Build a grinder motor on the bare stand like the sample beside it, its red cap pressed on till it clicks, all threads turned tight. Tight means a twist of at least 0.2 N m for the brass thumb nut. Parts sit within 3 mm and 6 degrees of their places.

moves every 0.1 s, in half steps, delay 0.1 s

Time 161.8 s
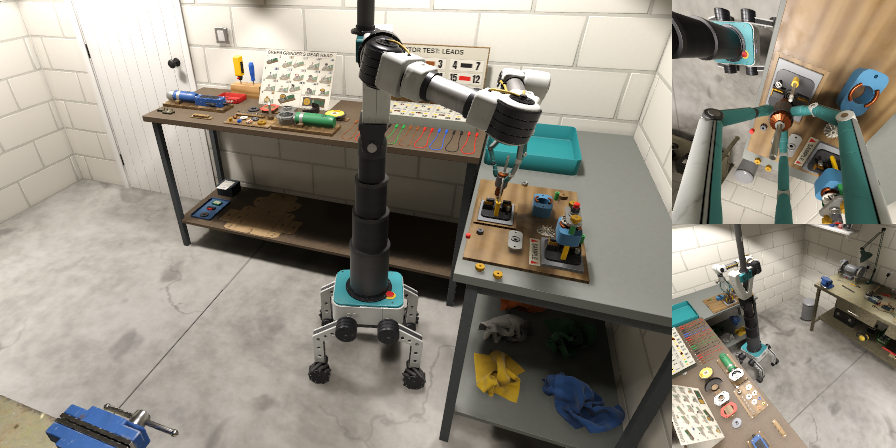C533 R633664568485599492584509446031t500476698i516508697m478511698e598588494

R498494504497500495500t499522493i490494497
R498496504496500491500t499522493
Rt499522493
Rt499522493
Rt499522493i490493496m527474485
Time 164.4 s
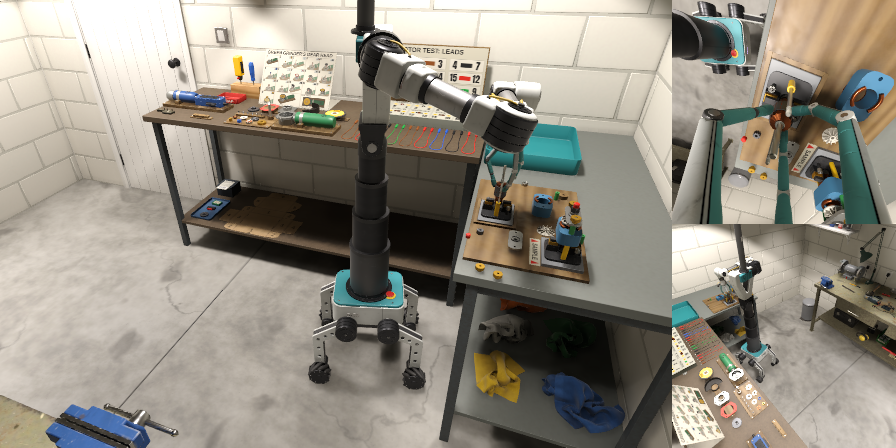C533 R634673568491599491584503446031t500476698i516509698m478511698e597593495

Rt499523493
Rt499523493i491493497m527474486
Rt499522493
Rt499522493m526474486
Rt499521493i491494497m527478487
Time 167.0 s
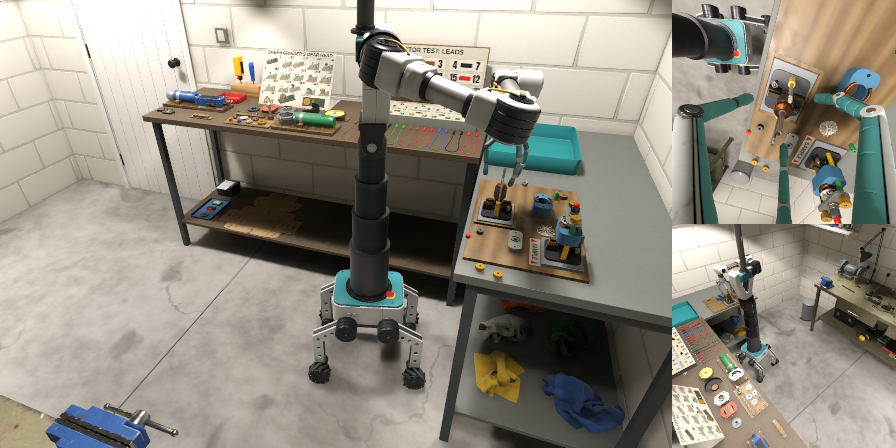C533 R634659568492599491584502446103t500441699i550529699m450529699e598584494

R572438501505490497500
R609494498508486495500
R629550497510484493500e520524527
R638590496509482492500e523538535
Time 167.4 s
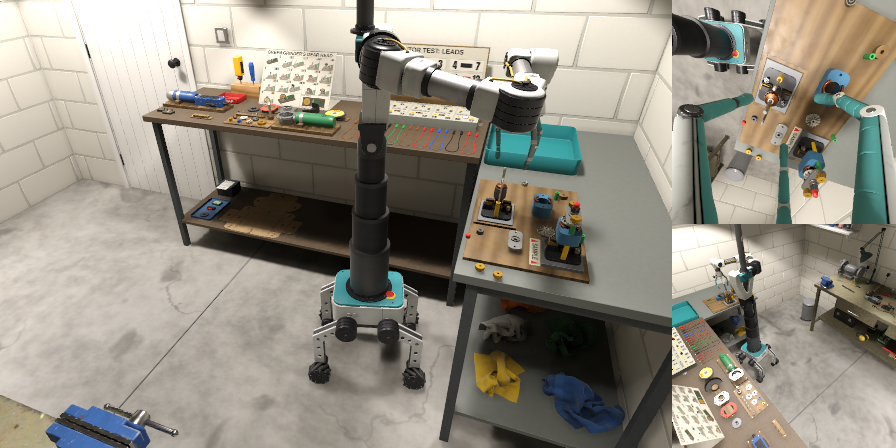C533 R647651568494600494587503451103t500441699i550529699m450529699e602583497

R639610493511482491500e525546541
R621616495508484490500
R592618495506488491500
R556604497503492493500
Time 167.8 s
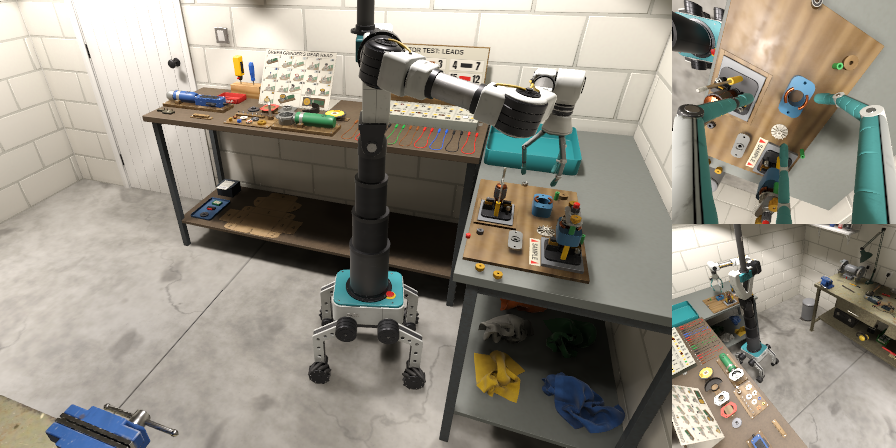C533 R670669568497600499592502460103t500441699i550529699m450529699e606591505

R523584499501496494500
R506554501
hold
hold
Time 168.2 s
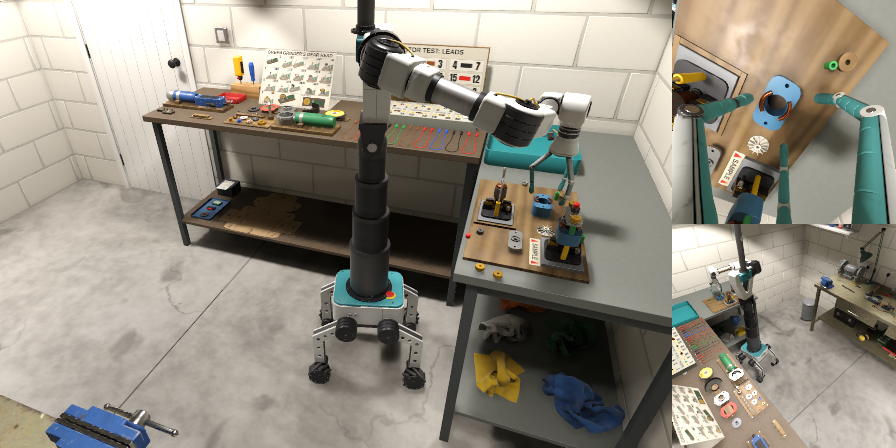C533 R675683567499600500593501462103t500441699i550529699m450529699e606596508

hold
R499500503
R499514503
R498528504
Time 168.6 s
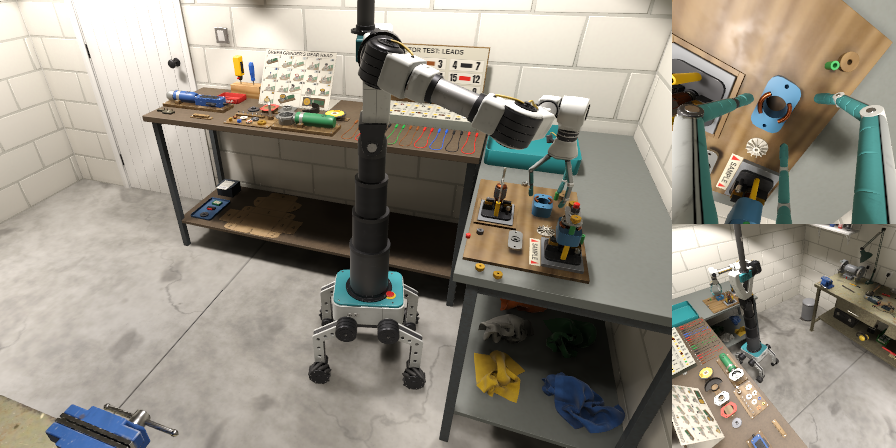C533 R675684567500600500593500462103t500441699i550529699m450529699e606597508

R497540502
R497540502
R497528502
R499514503
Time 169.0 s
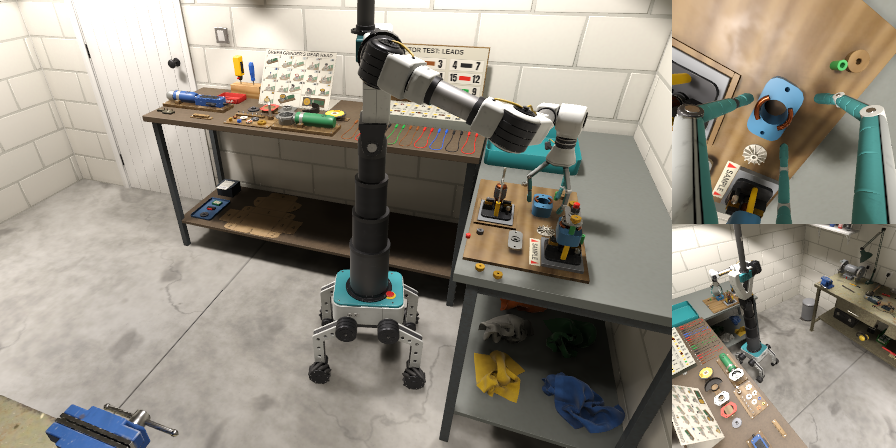C533 R675690568500600500593500462103t500441699i550529699m450529699e606600509

hold
hold
hold
Rt500503500i497498500m503498500
Rt500509500i492495500m508496500
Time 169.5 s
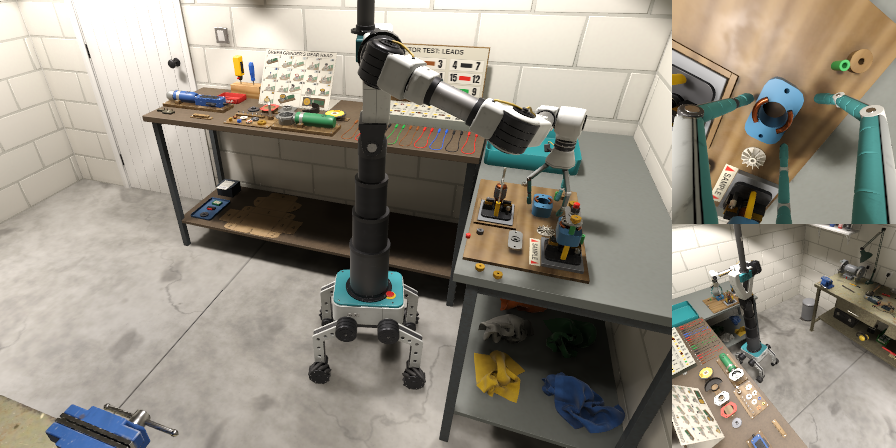C533 R675691568500600500593500462102t500442699i550529699m450529699e606601509

Rt500512500i489494500m511494500
R497498502500498500500t500512500i489494500m511494500
Rt500499500i489494500m510494500
Ri490494500m510494500
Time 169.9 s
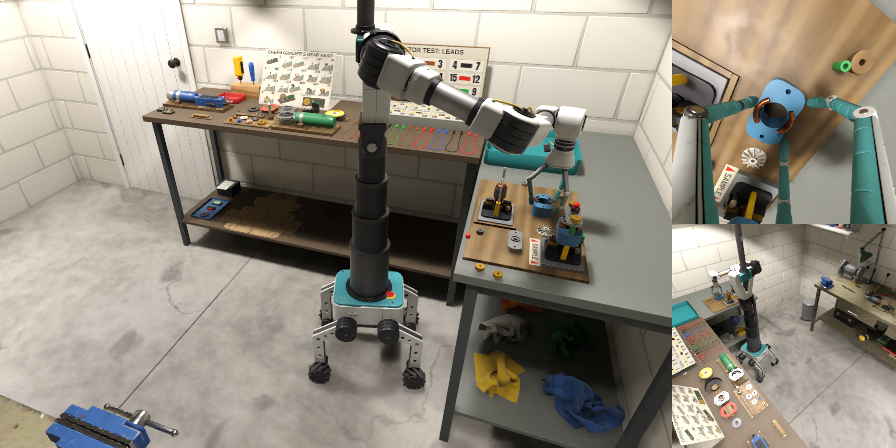C533 R675691568500600500593500463076t500451700i537521699m463521699e606601509

Rt500506499i495497499m506497499
Rt500528496i475486493m525485493
Rt500548488i454473480m546473480
Rt500560480i443464468m556464468
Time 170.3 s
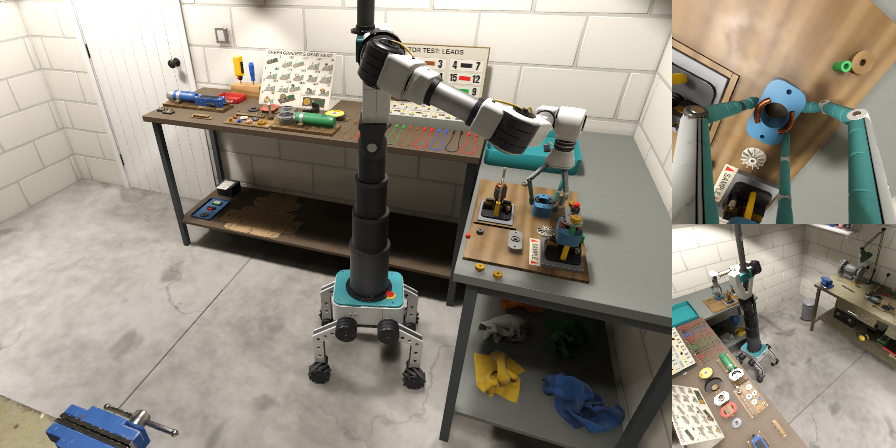C533 R675691568500600500593500463057t500453699i522518697m478518697e606601509

Rt500560479i462463476m539464476
Rt500562479i477460482m524460482
R496492505t500557482i484463487m517463487e502492499
R496480505t500554484i490464490m511465490e502486496
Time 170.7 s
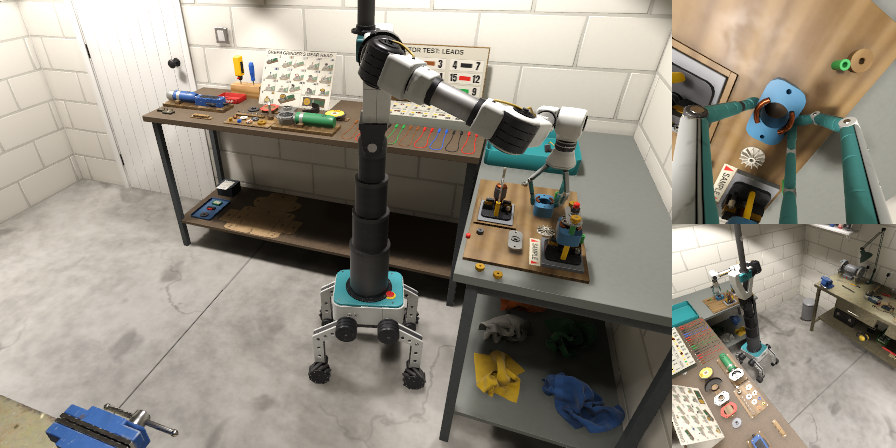C533 R676691567500600500593500463041t500452698i504516693m496516693e606600509

R496462505t500553486i494466492m505466492
R498434504t500550487i499467493m501467493
R499408503t500549488i503469494m497469494
R498390504t500546490i508469496m493469496
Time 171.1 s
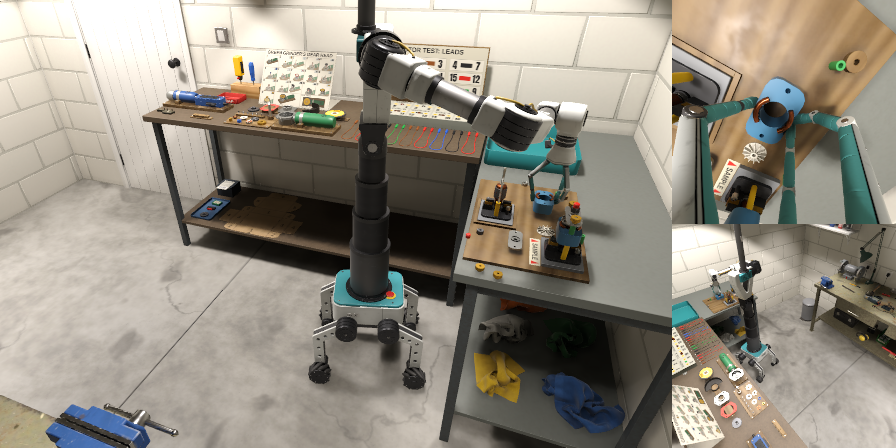C533 R675684567500600500593500463041t500452699i505515694m495516695e606597507

R495388503t500543491i509471497m491471497
R482388502i509471497m491471497e497450478
R461394502t500541491i509472497m491472497e489452469
R428394499t500540492i510473497m490473497e473454451
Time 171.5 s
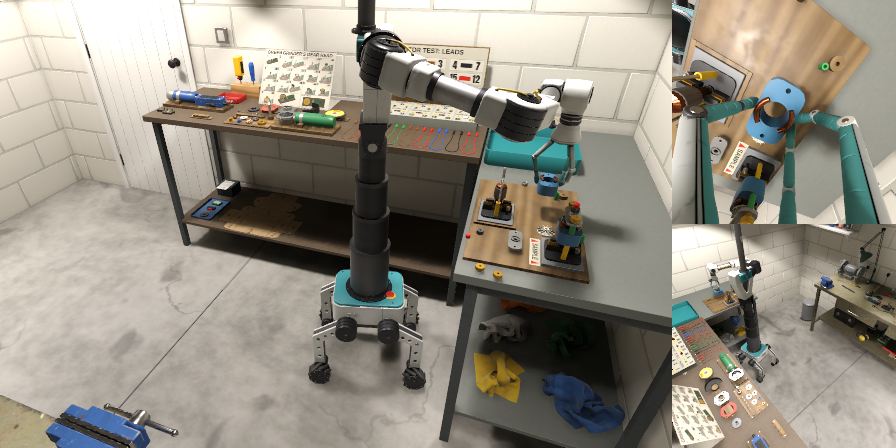C533 R673667568501600500593500463042t500452699i506516695m494516695e606589504

R401394498e463456443
R384394497t500539492i510474497m490474497e455456439
R379398498t500542491i507472496m493472496e452460441
R379414498t500546489i505469495m495469495e453462447
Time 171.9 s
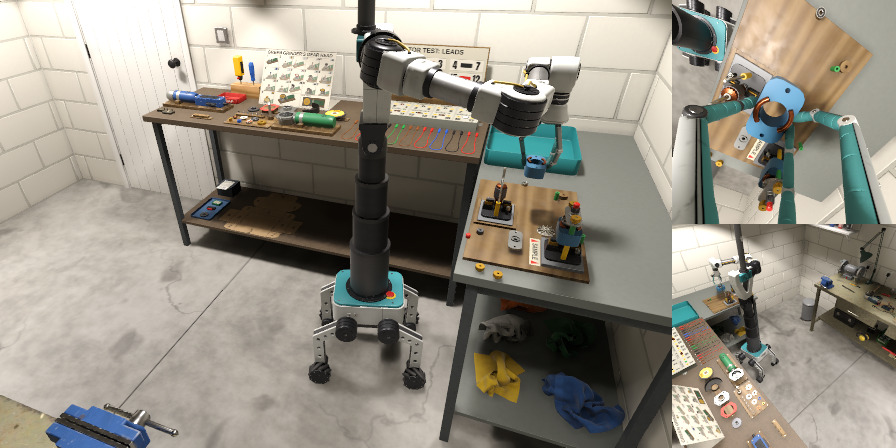C533 R656650566501600500593499463043t500451699i509515696m491515696e599582494

R382436498t500552487i497466492m503466492e455472453
R402472500t500553486i496465491m504465491e462486463
R429500501t500552486i497465491m503465491e467506471
R461510502t500551486i499466492m501466492e480508484
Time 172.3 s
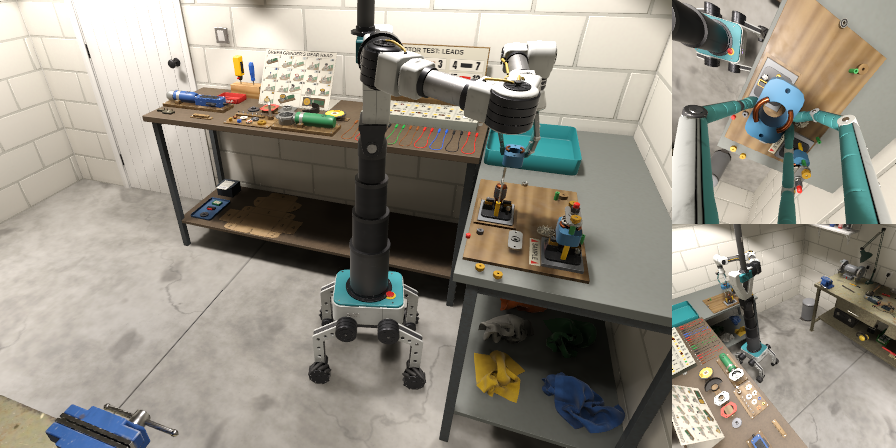C533 R638644565501600500593499463042t500451699i508515695m492515695e592579487

Rt500551487i500467493m500467493e490504492
hold
Rt500550487i502467493m499467493
R498492504t500549488i502467494m498467494
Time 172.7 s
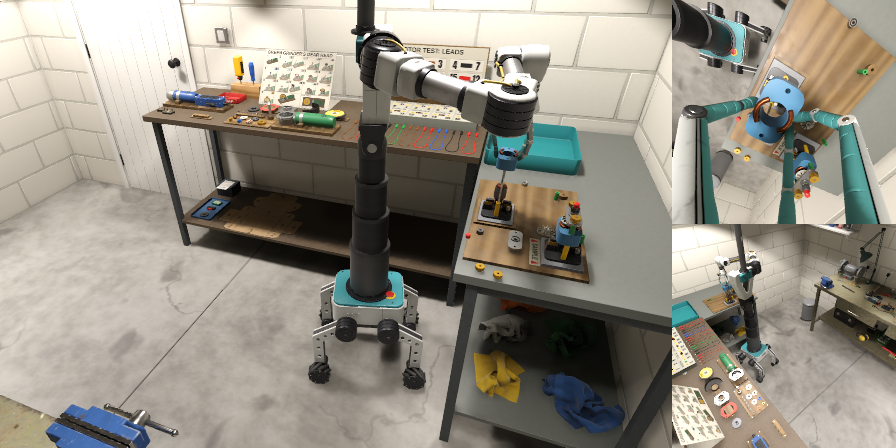C533 R636646565500600500593500463043t500451699i509515696m492515696e591579486

Rt500548488i503468494m497468494
hold
R497496502t500547488i504469494m496469494
R497508502501502502500t500546489i504469495
R497522502
R497530502
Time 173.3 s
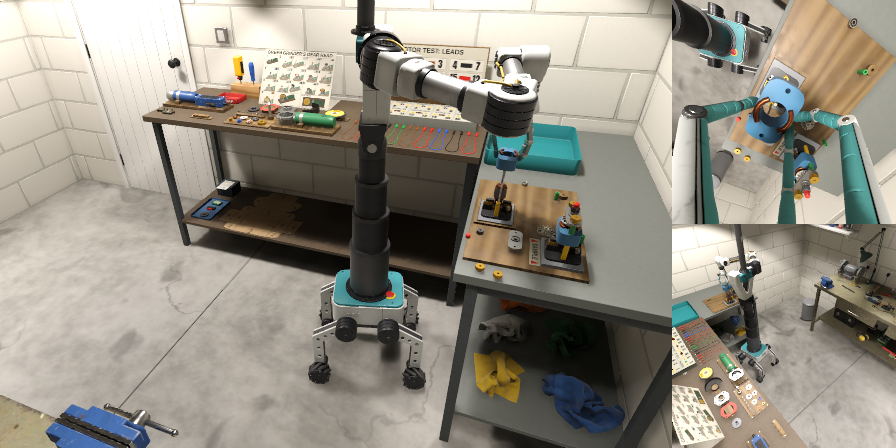C533 R636646566500600500593500463043t500451699i509515696m491515696e591580486

R498532504
R498528504
R498522504
hold
